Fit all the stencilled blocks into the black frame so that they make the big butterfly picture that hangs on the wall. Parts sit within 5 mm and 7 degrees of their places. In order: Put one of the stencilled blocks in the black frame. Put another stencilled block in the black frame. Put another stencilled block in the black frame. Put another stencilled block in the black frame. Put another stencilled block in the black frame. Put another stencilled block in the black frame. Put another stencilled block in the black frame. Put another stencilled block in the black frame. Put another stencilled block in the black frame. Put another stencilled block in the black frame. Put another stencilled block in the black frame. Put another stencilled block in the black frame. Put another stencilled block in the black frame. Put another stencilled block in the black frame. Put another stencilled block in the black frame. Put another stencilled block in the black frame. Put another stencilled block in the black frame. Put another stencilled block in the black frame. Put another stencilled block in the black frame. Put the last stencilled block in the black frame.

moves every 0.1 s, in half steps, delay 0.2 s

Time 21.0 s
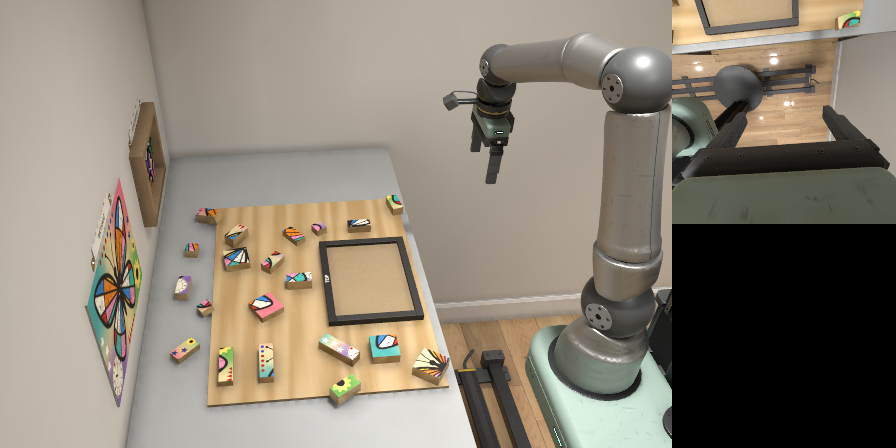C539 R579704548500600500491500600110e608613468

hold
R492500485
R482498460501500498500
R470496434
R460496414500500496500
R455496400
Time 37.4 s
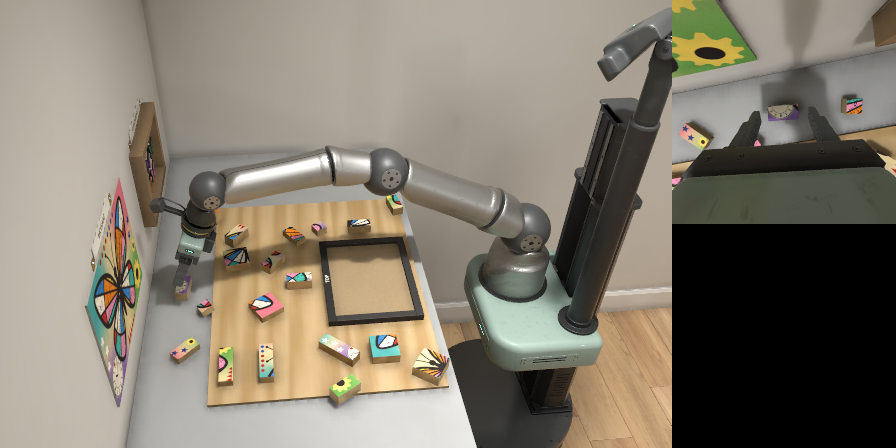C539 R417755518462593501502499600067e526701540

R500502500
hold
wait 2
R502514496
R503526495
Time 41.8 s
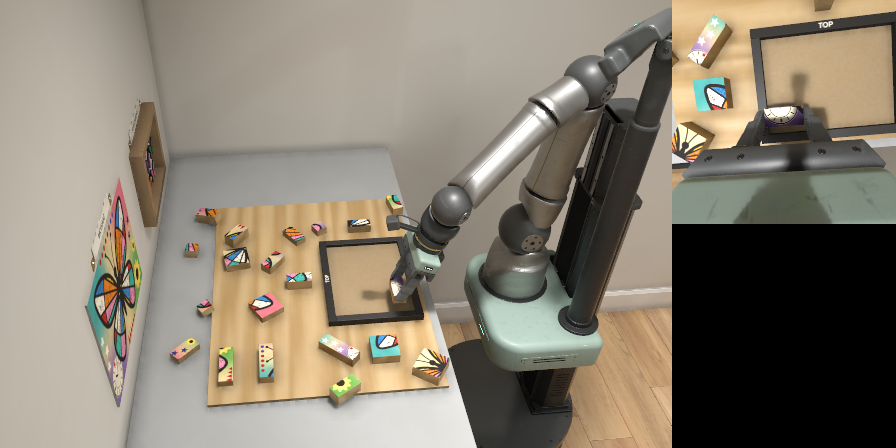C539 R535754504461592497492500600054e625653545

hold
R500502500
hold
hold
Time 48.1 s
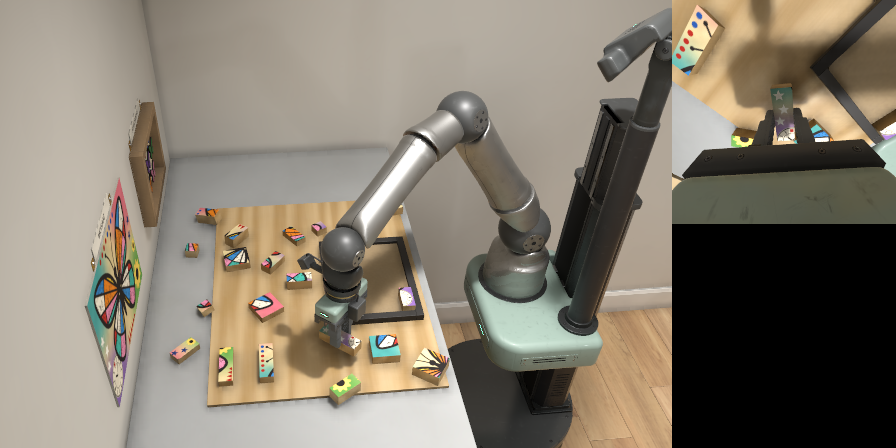C539 R504752474499600500553500585026e566664537

R566496583503434499500
R566506583502436501500
R555516566500454500500
R537524547501472498500
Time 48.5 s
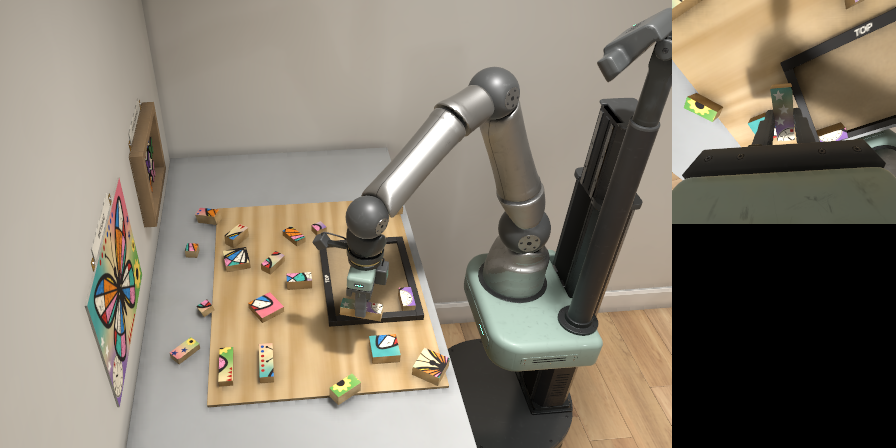C539 R517748490499600500511500599026e585655545

R519522525501486498500
R507514508
hold
R500502500
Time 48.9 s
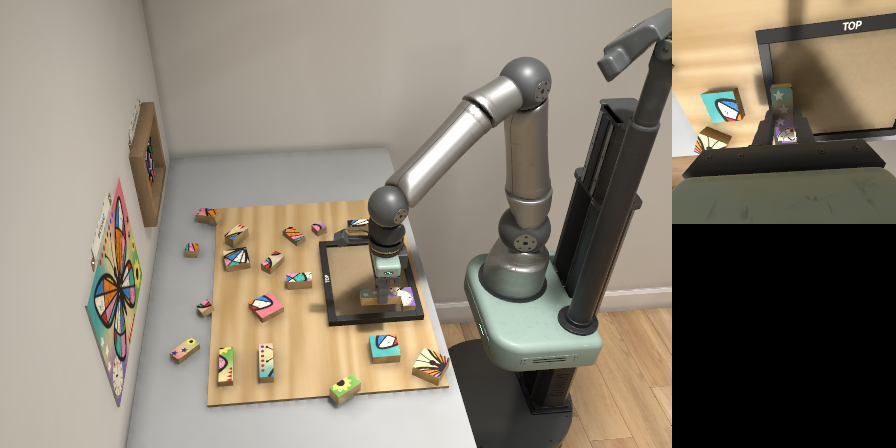C539 R524752499499600500492500600026e592654545

hold
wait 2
R502500501
R503502504500498500500
R501506503
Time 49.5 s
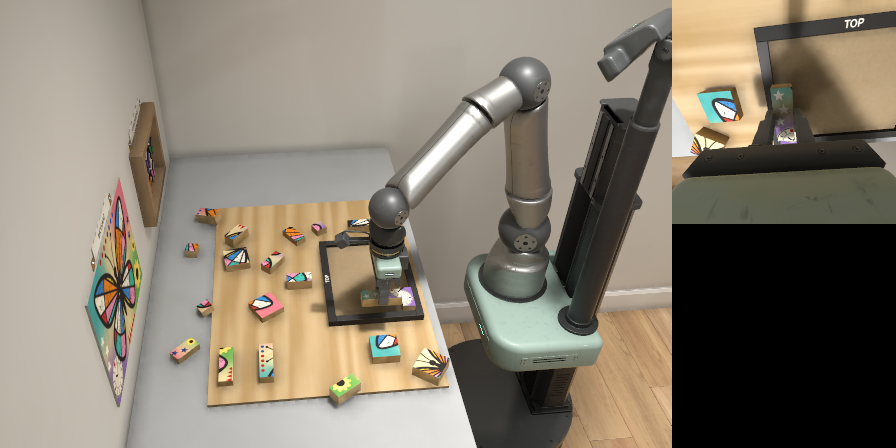C539 R525753499499600500492500600026e592654545

R500510500
R500512500
R502510501
R500510500
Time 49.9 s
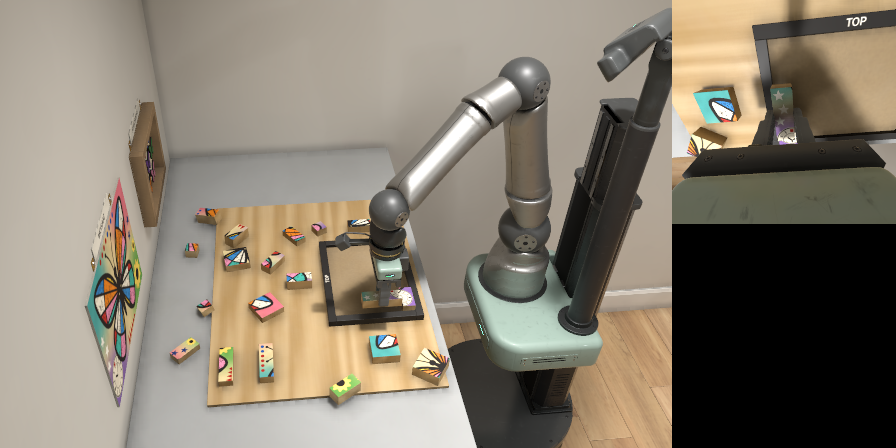C539 R525755499499600500491500600026e591654545

R500512500
R500512500
R500510500
R500510500
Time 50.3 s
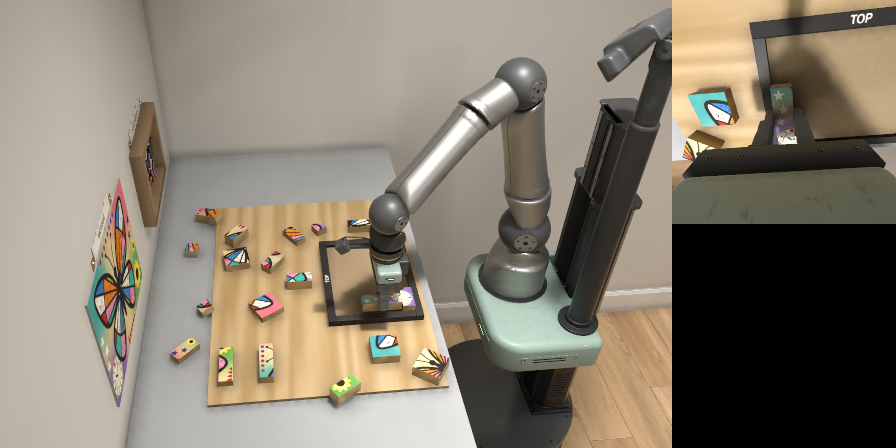C539 R525757499499600500491500600026e589654545

R500508500
R501506498
R501504498
R500504500
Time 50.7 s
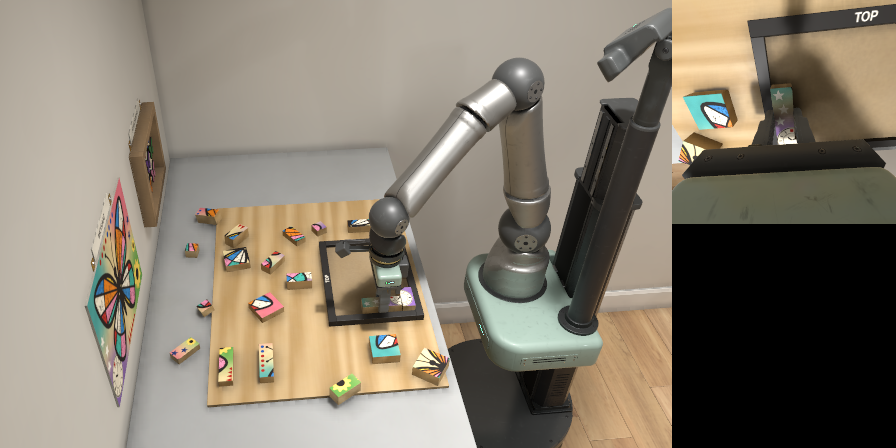C539 R525759499499600500491500600026e588654545

hold
hold
R500500500500500500510
R500500500500500500508
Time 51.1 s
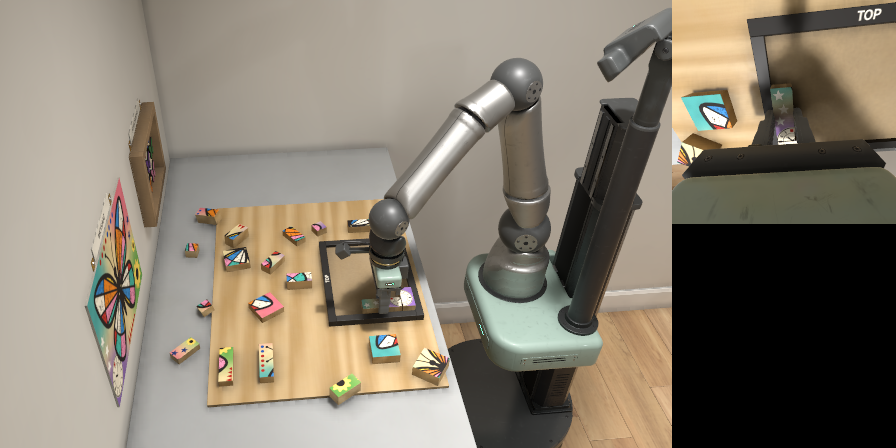C539 R525760499499600500491500600026e588655545

hold
hold
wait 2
R500486500
R496472503500500500534
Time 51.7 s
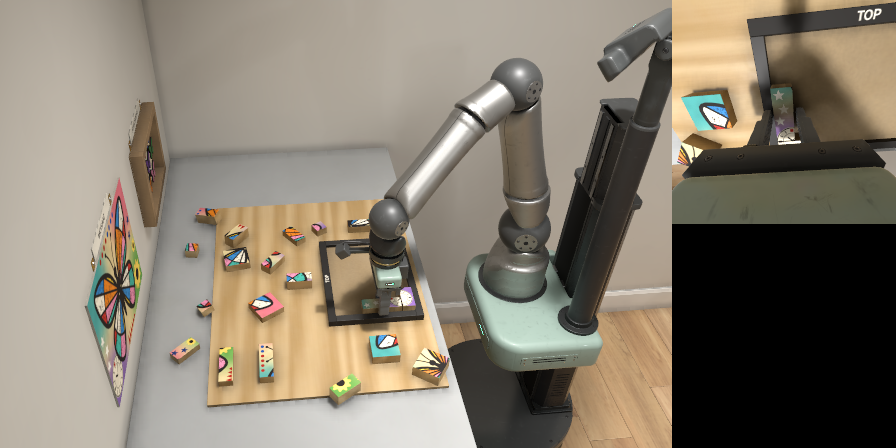C539 R525760499499600500491500600034e588655545

R480464513500506500500
R459464525500512500500
R434474539500518500500
R415486552500524500500e446512525
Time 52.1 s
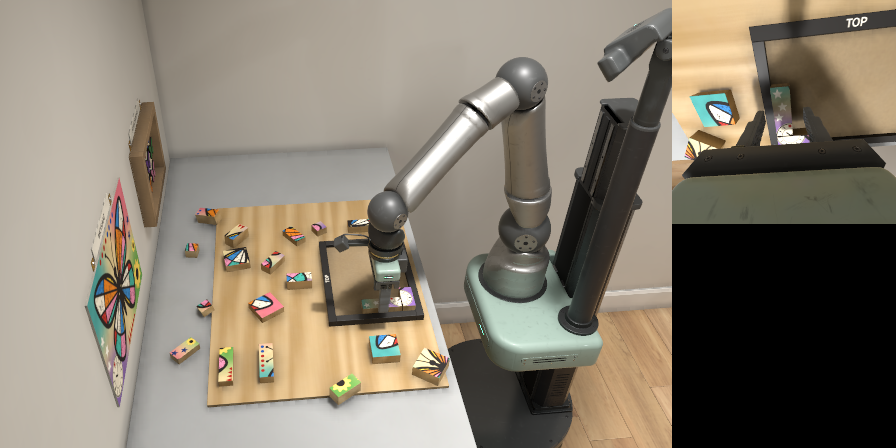C539 R522754501499600500494500600068e590654546

R408496558500530500500
R407498559500536500500
R406500557500540500500
R405500558500542500500
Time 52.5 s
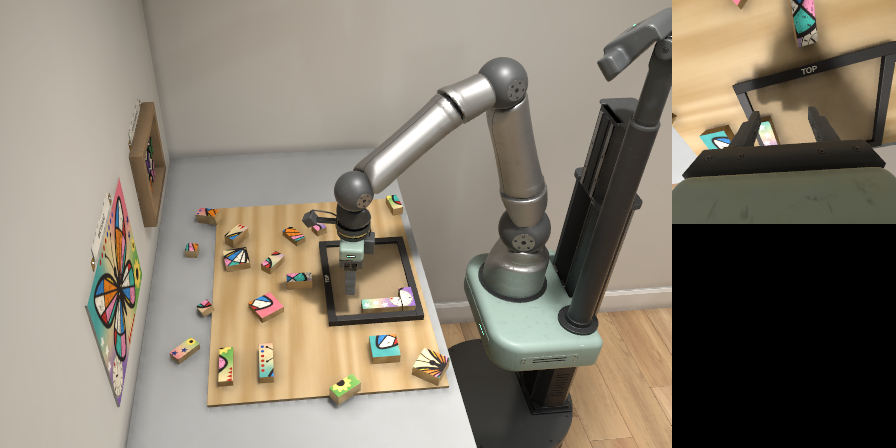C539 R504751512499600500514500599068e577658551

R406500557502538501500
R406502557502534501500
R409506556499530502500
R417512553499524502500
